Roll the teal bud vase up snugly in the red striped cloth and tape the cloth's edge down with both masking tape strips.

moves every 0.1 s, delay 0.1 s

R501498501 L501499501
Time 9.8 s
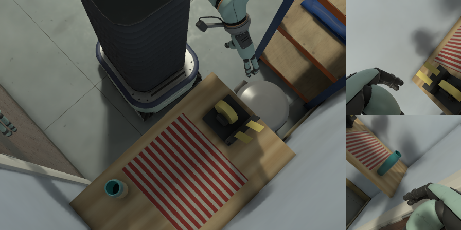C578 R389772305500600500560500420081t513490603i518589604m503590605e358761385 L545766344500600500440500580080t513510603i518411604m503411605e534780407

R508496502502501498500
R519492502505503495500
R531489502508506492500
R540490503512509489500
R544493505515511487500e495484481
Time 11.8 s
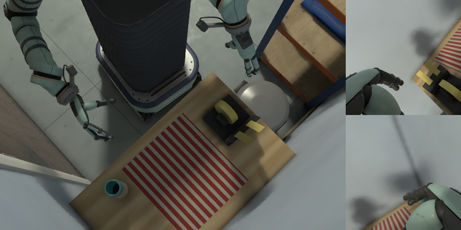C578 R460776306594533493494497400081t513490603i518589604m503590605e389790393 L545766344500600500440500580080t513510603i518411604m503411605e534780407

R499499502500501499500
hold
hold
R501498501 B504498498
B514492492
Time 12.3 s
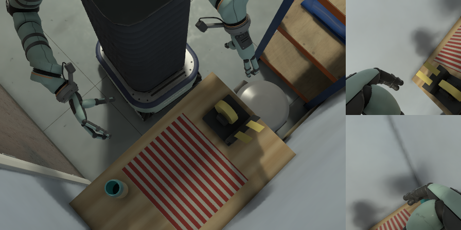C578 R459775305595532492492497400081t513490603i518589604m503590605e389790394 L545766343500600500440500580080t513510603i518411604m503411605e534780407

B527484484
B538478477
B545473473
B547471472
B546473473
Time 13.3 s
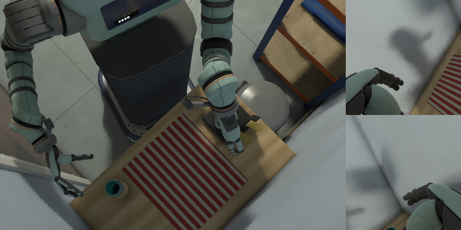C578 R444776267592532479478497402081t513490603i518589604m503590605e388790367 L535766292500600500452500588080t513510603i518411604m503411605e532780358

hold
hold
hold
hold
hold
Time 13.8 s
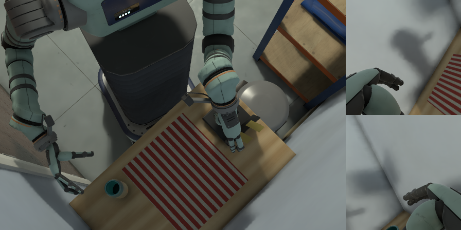C578 R444776268592532479478497402081t513490603i518589604m503590605e388790366 L535766293500600500452500588080t513510603i518411604m503411605e533780358

hold
hold
hold
R501509503500502497500t500505501i500495501m500495500 L505506500500498500500t500495501i500505501m500505500e514501503
R501521504500504494500 L509513499500495500500t500490501i500510501m500511500e528502507
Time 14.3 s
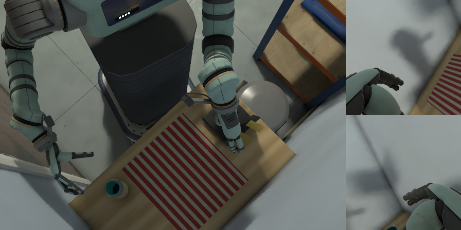C578 R444778269593530478477498403081t513490604i518588605m503589605e389791368 L536767293500600500451500587080t513510604i518412605m503411605e536780359

R503529502500504495500t500504501i500495501m500495500 L514518499500494500500t500489501i500512501m500512500
R504535499500503496500t500503500m500499500 L516522499500493500500t500487500i500512500m500512500
R503538496t500510501i500494501m500497500 L516524499499492501500t500488500i500511500m500512500e528502513
R502539494500501499500t500502500i500498500 L516524498499492501500t500489500i500511500m500512500e534498513
R502538493t500508501i500495501m500496500e497501491 L516523498500492500500t500487500i500511500m500512500e532495511
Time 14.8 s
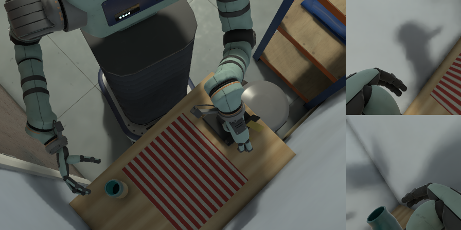C578 R446797267593523473473499404069t513500605i518580606m503583605e392791372 L544780292500600500439500579049t513492605i518430606m504430605e553781365

R502536493t500497499i500501499m500499500e498501490 L516522498500492500500t500499500i500502500m500502500e522496510
R502531494500500500500e501503491 L514519499500494500500t500488498i500506499m500503499e513499508
R501523496t500496499e506504494 L510514500500495500500t499500500i500503500m500502500e508501506
R501512499500501500500t500498500e505503497 L505508501t500496500i500505500m500505500e503501504
Ri500501500 L502501501t500498500i500503500m500504500
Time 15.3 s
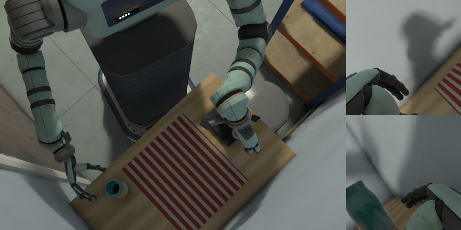C578 R447812264593522472472499404071t513497604i518581605m503582605e393793368 L550790291500600500431500572033t512484604i518438605m504437605e560780369

Lt501491499i500506499
Lt502476493i500516496m500507498
Lt500498500i500502500m500501500
Lt499506501i500496501
L500497502m500498501
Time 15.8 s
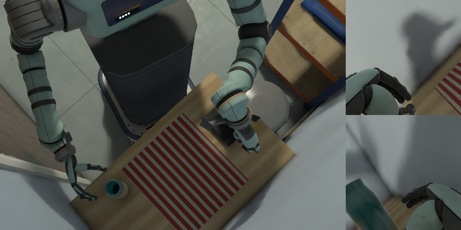C578 R447813264593523472471500404072t513497605i518582605m503582605e393792368 L550790291500600500431500572018t513474603i518445605m504441605e560780369

R500497502
hold
L500498501
hold
hold
R508500498
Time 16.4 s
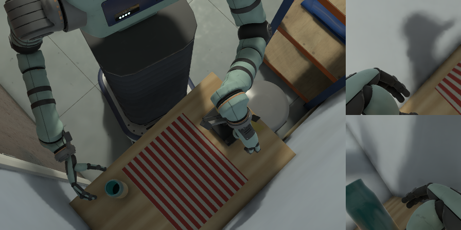C578 R447812264593523472472500404072t513497605i518582605m503582605e393792368 L550789291500600500431500572027t512481604i518441605m504440605e560780369

R516501494
R521502493
R522502493
R519502495
R515501497t500503500i500497500m500497500e507503492
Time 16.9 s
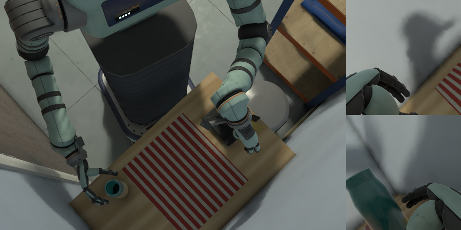C578 R457814260593523472472500404072t513497605i518582605m503582605e399795363 L550789291500600500431500572027t512481604i518441605m504440605e559780369

R510500498t500504501i500497501m500499500
R506500499t500511501i500492501m500496500
Rt500502500i500498500m500499500
Rt500508500i500494500m500496500
Rt500496499i500503499m500499500
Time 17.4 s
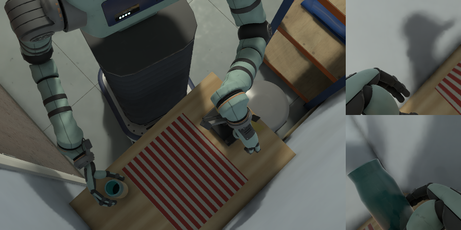C578 R461815259593523472472500404059t513505605i518575606m504578605e400796361 L550789291500600500431500572027t512481604i518441605m504440605e560780369

Rt500498499i500500499m500497500
Rt500503499i500495499m500493500
Rt500510500i500488500m500488500
Rt500512500i500487500m500488500
Rt500512500i500489500m500488500
Rt500505500i500498500m500501500
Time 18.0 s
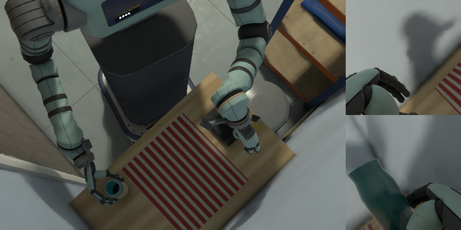C578 R461815259593523472472500404046t513509605i518567605m504568606e400796361 L550789291500600500431500572027t512481604i518441605m504440605e560780369

Rt501514499i500494500m500499499
Rt501523496i499490498m500497498
Ri499488498m500494498
Rt501523495i499484497m500491498
hold
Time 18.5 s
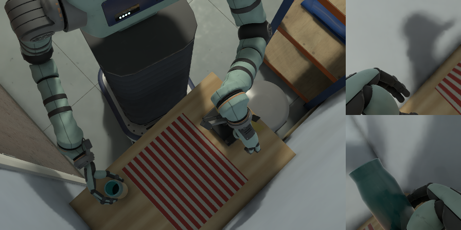C578 R461815259593523472472500404044t513511604i517567605m503569605e400796361 L550789291500600500431500572027t512481604i518441605m504440605e560780369

hold
R502491502500499501500e500500500
R504484502499498502500e502501501
R507481502498498504500e506502502
R510481503498497507500e507502501
R513487504497495510500e505501497
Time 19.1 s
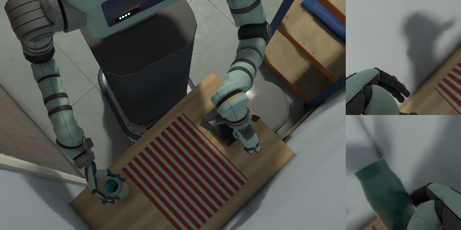C578 R463808260593528475475496403043t511512604i517566605m503568605e402796362 L550789291500600500431500572027t512481604i518441605m504440605e559780369

R516493504496494513500e502501493
R518497504495493515500e501501491
R518499504495493515500e501501489
R519499505495493515500t504522496e500501488
R519499505495493515500e500501486
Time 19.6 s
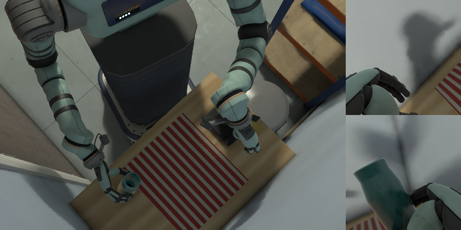C578 R473808262584551483490482402043t512512604i517566605m503568605e403797357 L550789291500600500431500572027t512481604i518441605m504440605e559780369

R520499505495493515500e500500485
R520499505495493515500e501500483
R519499505495493515500e505501485
R519500505496493515500e510502487
R520500505496493515500
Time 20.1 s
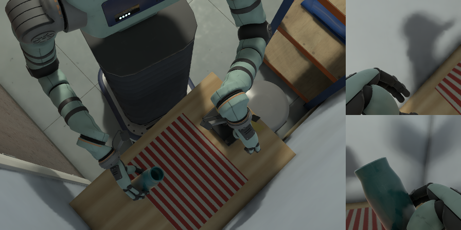C578 R483810264568572487510473404043t513511604i517566605m503567605e406798349 L550789291500600500431500572027t512481604i518441605m504440605e559780369

R520499505495493515500
R520499505495493515500e508500482
R520499505495493515500e504498477
R519500505496493515500e508498479
R519500505496493515500
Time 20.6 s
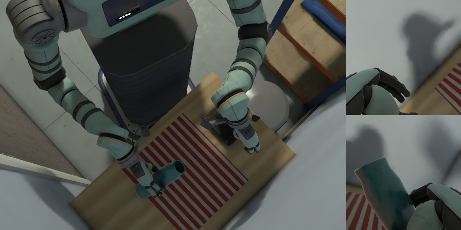C578 R494812266546588487531471409043t513511604i517566605m503567605e412797340 L550789291500600500431500572027t512481604i518441605m504440605e559780369

R519502505495493515500
R519504505495493515500t501522496m500493499
R519505506496493515500e512496481
R517507505496493515500e508494476
R515510504495493515500e511495480
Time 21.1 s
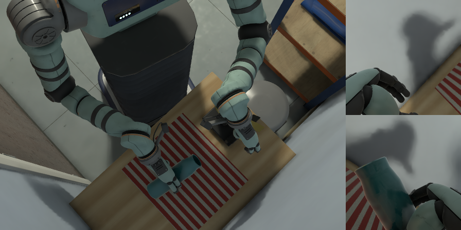C578 R504816268521596483550475417043t513511604i517566605m503567605e419796330 L550789291500600500431500572027t512481604i518441605m504440605e559780369

R515512504495492515500e515496485
R515513505496493514500e514494483
R515513505496493514500e513492481
R512511504496494512500e513493485
R509508503497496509500t500522496
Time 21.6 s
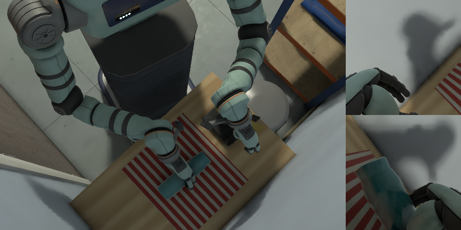C578 R511824270497597476566484427043t513511604i517566605m503567605e427793322 L550789291500600500431500572027t512481604i518441605m504440605e559780369

R505503502499498505500
hold
hold
R499498501
hold
hold
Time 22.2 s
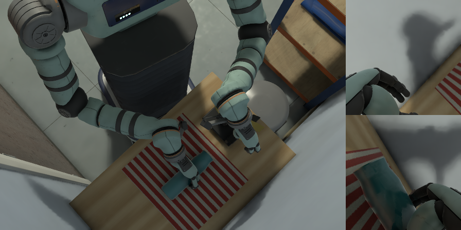C578 R512825270493597475568486428043t513511604i517566605m503567605e429792321 L550789291500600500431500572027t512481604i518441605m504440605e559780369

R499499501
R499501501
R499503501
R499504501
R499504501
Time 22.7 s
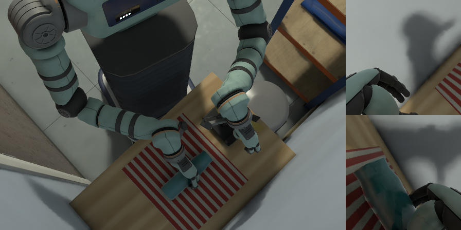C578 R512827270493597475568486428043t513511604i517566605m503567605e428792321 L550789291500600500431500572027t512481604i518441605m504440605e559780369

R500503501
R500502501
R500502502
R499503502
R499503501
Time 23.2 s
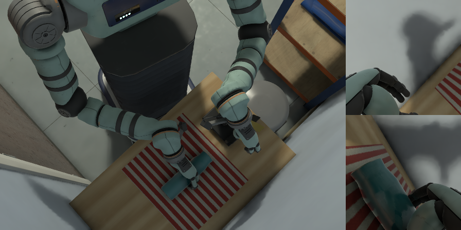C578 R512830270493596475568486428043t512511604i517566605m503567605e428793321 L550789291500600500431500572027t512481604i518441605m504440605e559780369

R500497501
hold
hold
R499498500
R499498501
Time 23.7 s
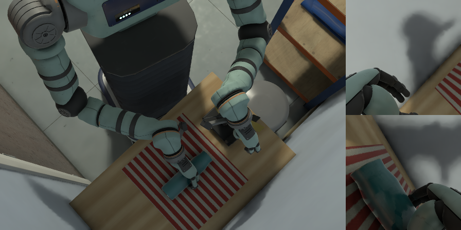C578 R512829270493597475568486428043t512511604i517566605m503567605e429793321 L550789291500600500431500572027t512481604i518441605m504440605e559780369

hold
R499499501t501512498i501492499m500496499
Rt500501500i500499500m500499500
Rt500499500i500501500m500501500
Rt500499500i499502500m500502500
Rt500499500i500502500m500502500
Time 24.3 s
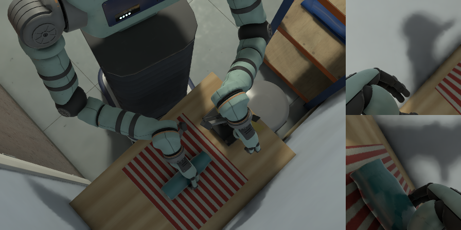C578 R512829270493597475568486428046t512509604i517568605m503569605e428793321 L550789291500600500431500572027t512481604i518441605m504440605e559780369

Rt500498500i500503500m500503500
Rt500492500i500508500m500507500
R500498501t501492500i500509500m500509500
Rm500507500
Ri501503500m500503500
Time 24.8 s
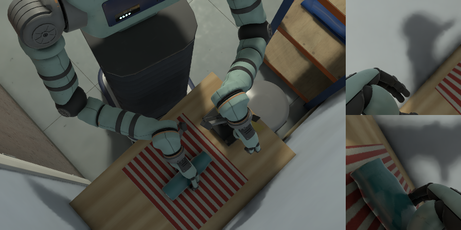C578 R512829270493597475568486428063t512502604i517577605m503578605e428793321 L550789291500600500431500572027t512481604i518441605m504440605e559780369

hold
hold
R499495501
R499487501
R500479501 L500501496
R500473501e502497493 L500506485500501500500
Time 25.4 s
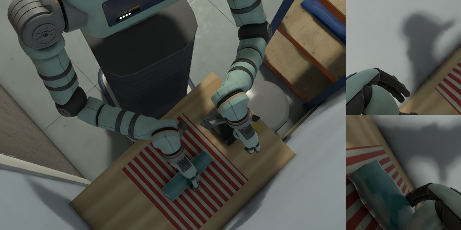C578 R512826270493597475568486428064t513501604i518578605m503578605e429793321 L550790291500600500431500572027t512481604i518441605m504440605e560780369

R500472495501499500500t500506500i500495500m500495500e502494487 L500511473501503501500
R501478484503499500500t500512500i500489500m500490500e505491483 L499516463501504501500
R502486472507498499500t500513500i500488500m500488500 L499519461500504501500
R502495460511497499500t500512500i500488500m500488500 L499522466500503501500
R503500453512496498500t500501500i500499500m500498500 L498525474
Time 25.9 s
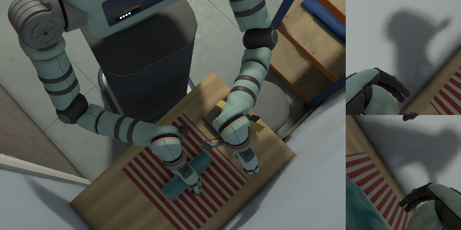C578 R513816261494598483570491429044t513512604i518567605m503568605e432786310 L550799274499600503435497576028t512481604i518441605m504440605e560770358

R504501452512496498500t500507499i500495499m500498499 L497528482499501500500
R504503458510497498500t500501500i500496500m500496500 L496531489
R505509469507498498500t500503500 L496532493499501500500
R505516479503499499500t500503500 L495532495
R506521488t500505499i500497499m500499499 L496532495
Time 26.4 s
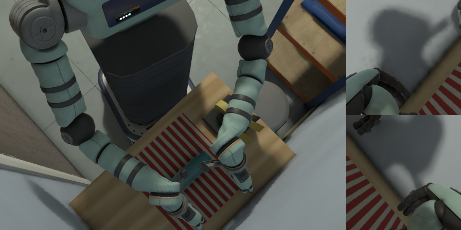C578 R516820239498600501574503433032t513516604i518561605m503562605e441774297 L549816265499600503436497577028t512481604i518441605m504440605e555769354

R506521494500500500500t501514497i500492498m500496498 L496530496
R505518496t500499500i500499500m500499500 L497525497
R503512498t500504500i500497500m500497500 L498516498
R501504500t499494502i500504501m500501501 L499505500
hold
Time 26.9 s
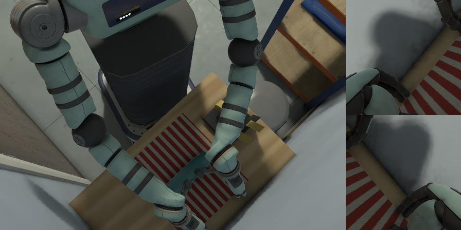C578 R518830235498600502574503433022t513523604i518556605m503559605e447771297 L547830262499600502436498577028t512481604i518441605m504440605e549769351

Rt500496501 L500498502
hold
hold
R500502501 L500502501
R500505502 L499505501
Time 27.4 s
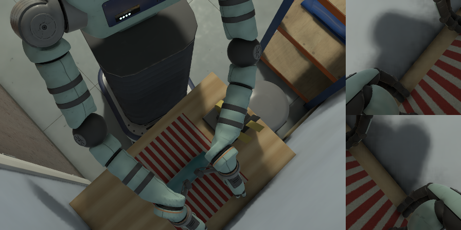C578 R519830235498600502574503433028t513519605i518559605m503560605e448770297 L547831262499600502436498577028t512481604i518441605m504440605e549769351

R500505502 L499504501
R500504502 L500503502
R499503502 L499503502
Li500499500
Ri500501501
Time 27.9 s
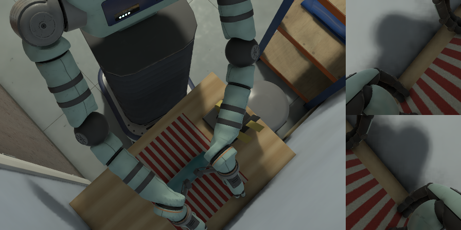C578 R519832235498600501574502433028t513519605i518559605m503560605e449770297 L547832262500600501436499577028t512481604i517441605m504441605e548769351

hold
Rt500502500i500499501m500498501 L500503502501500501500t501498500i500501500m500502500
R498503502t500506499i500499500m500499500 L499503502t501496500m500501500
R497503502t501512497i500495498m500497499 L498503503t501490498i500505499m500502499
R497503503t501518495i500490497m500495498 L498503504t501485496i500509498m500504499
R496503504t501512497i500492498m500496499 L498503504t501486496i500510498m500504499
R496502503t499497502i500500501m500497501 L497502504t501490497i500508499m500504500
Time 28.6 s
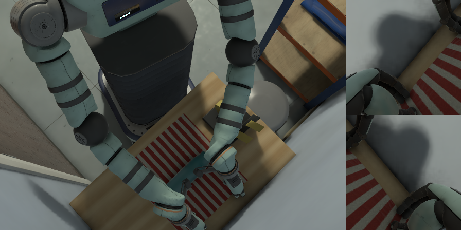C578 R518832236498600501574502433006t514534601i517551603m503554603e447771297 L547832263499600502436498577009t513468601i517447603m504445603e548769351

R496501503t499494503i500502502 L497501505m500503500
R496501503i500502502m500499502 L498501505t500497499i500504499m500503500
R496502503t500500501i500500501m500497501 L498501504t500497499e503499500
R496502503i500498501m500496501 L498501504i500504499m500502500
R496503503t500503500i500497500m500496500 Lt500497500
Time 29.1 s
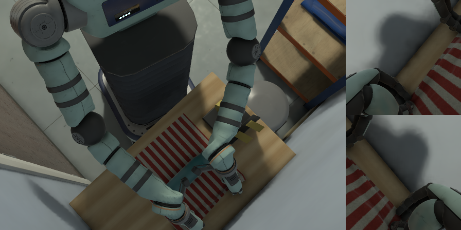C578 R517832237498600501574502433009t513530604i518552605m503551605e445773298 L545832264499600502436498577000t514463600i518451603m504449603e549770352

R496503503t500504500i500497500m500496500 L499501504t500497500m500502501
R496503503i500496500m500495500 L498501504t500496499i499504499m500502500
R496503503t500503500 Lt500496499i499505499m500502500
Rt500503500i500497500m500496500 Lt500495499m500502500
Rt500503500i500496500m500495500 Li500506499
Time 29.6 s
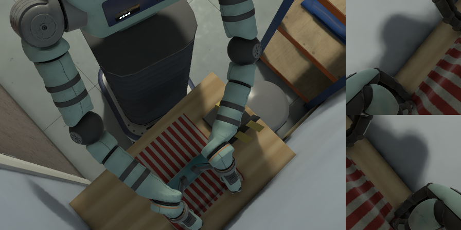C578 R517832238498600501574502433000t513534604i518547605m503545605e444774298 L545832265499600502436498577000t514463601i517451603m504452603e550770353

R498502501t500504500 L500501502i500507498
R498499501t500505500i500496500m500497500 L500497502t501494498m500502500
R498494502t500501500i500495500m500501500 L499493502i500508498
R498488503i500494499 L497487501
R498484504i500493498 L497484502t500493497m500502499
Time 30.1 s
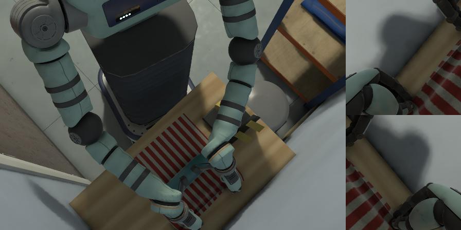C578 R516830238498600502574503433000t513533606i518544606m503545606e443774298 L544830265499600502436497577000t514463602i518452604m504454604e551771353

R499488503t500507498i500496499m500497499 L498488503t500492497i499508497
R499494502t501514495i499494497m501495498
Rt502520493i498490496m501493497
Rt502519492i498490495
Lm500502500
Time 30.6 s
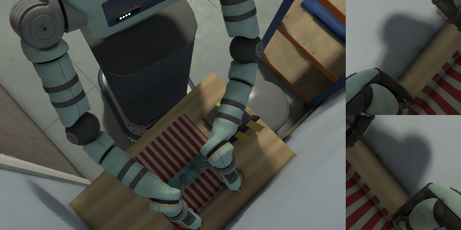C578 R516827239498600502574503433000t513537604i516543605m504544606e442775298 L544827265499600502436497577000t514463602i517452604m504454603e551771354

Ri500489495
Rt502517493
L500498502t501491497i500509497
R499496502 L499496502
R496487506498500498500 L496487506498500499500
R491477510497500497500 L492477511497500497500t501490496m500502499
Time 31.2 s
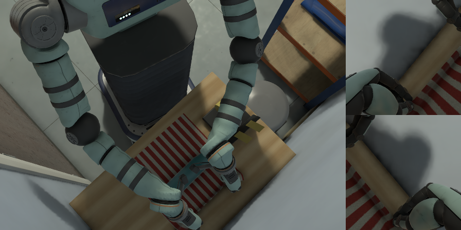C578 R516826239498600501574502433000t513537604i517543605m504544606e439776299 L543826266499600502436498577000t514463602i518452605m504455604e552772355

R486472516494500494500 L485473517494500495500i499510496
R481473521492500491500 L480474521490500492500
R476480526491500490500 L477480526489500491500m500502499e499517520
R473489529491500489500 L474488529489500491500e495517520
R474496529491500490500 L473495529490500491500e491518520
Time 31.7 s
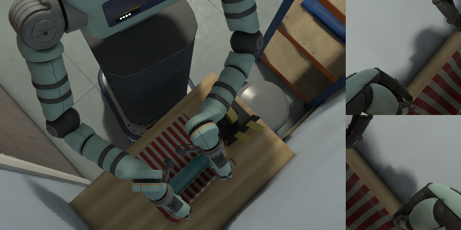C578 R506814249513598488573482434000t513537604i517543605m504544606e419786310 L534814276512598486437518576000t514463602i518452605m503455604e552781366

R476500527491500491500 L475500527491500492500e490516519
R480504523493500492500 L480504523492500493500e491513516
R483507518494500493500 L484507518493500494500e493510512
R488510513495499495500 L488510513494500495500e495507509
R492511509496499496500 L492511509496500497500
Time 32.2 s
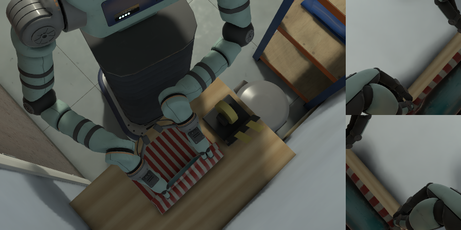C578 R495816260528592474568462438000t513537604i517543605m504544606e404792325 L523815287525592471441538571000t514462602i518452605m503455603e548788374

R495511507498500497500 L496511507498500498500
R497510505 L497511505
R497508505 L497508505
R497506505 L497506505
R497505504 L497505505
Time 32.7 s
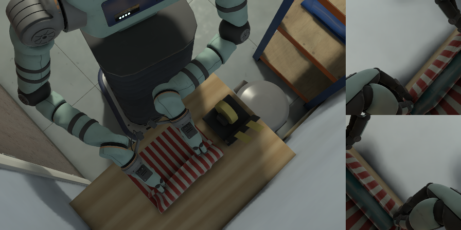C578 R492821263531591472567458439000t513537604i517543605m504544606e401793330 L520821290527591468442542570000t514462602i518452605m503455603e546789376

R497504504 L497503504
L499501502
hold
hold
hold
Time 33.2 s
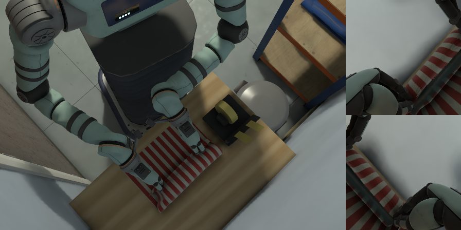C578 R491823264531591472567458439000t512537604i517543605m504544606e401793331 L520823291527591468442542570000t514462602i518452605m503455603e546789376

hold
hold
R499499502t502516493 L499499503
R499500503t502508496i500495498m500499498 L498500504t500497498i499505498m500498500
R498500503t501493499i501508500m500509499 L498500504t499509501i500495500m500491501
R498500503t501483500i501516501m500515500 L499500503t499517502i500489501m500486502
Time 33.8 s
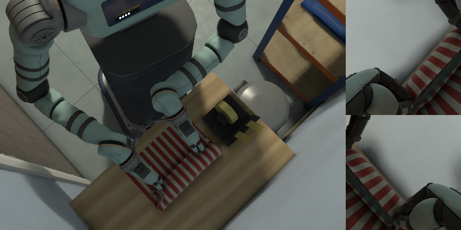C578 R491824265531591472567458439000t512537603i517544606m504544605e400793331 L519824292527591468442542570000t513464602i518452605m503453604e545790377

R498501503t501482501i501515500m500512500 L499500503t499519503i500487501m500487502
R498501503t500486501m500510501 L498501504t500513502m500492501
R497502504 L497502505t500506500i500496500
R496503506 L496503506
R496504506 L496504506
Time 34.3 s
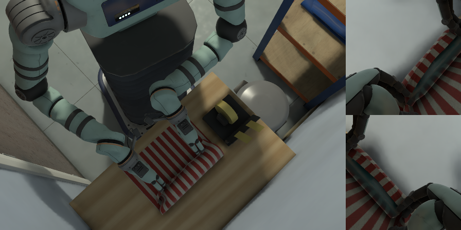C578 R489825266531591472567458439027t513520604i518559606m504559606e399793333 L517825293527591468442542570028t513481604i518440606m503441605e544791378

R497504505 L497505505
R497505504 L497505505
R496504505 L496504506500500501500e499500501
R494499508503500504500 L492498510506500505500e498501503
R491494512507500509500 L488493514512500509500e494504507
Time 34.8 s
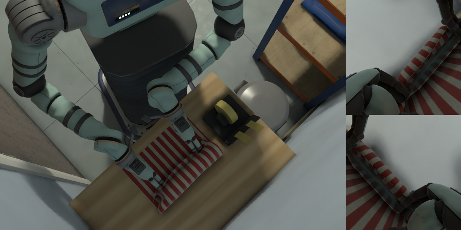C578 R487828269529592474568461438028t513519604i518559606m504560606e397793335 L514828297524593471441537572028t513481604i518440606m503440605e543791380

R489493514509500510500 L486494516514500511500e490506509
R489494514510500510500 L486498517514500512500e487506509
R489498513510500510500 L486504518513500511500e486506509
R489502513509500510500 L486508517512500510500e487505508
R489505514509500510500 L491505511508499507500
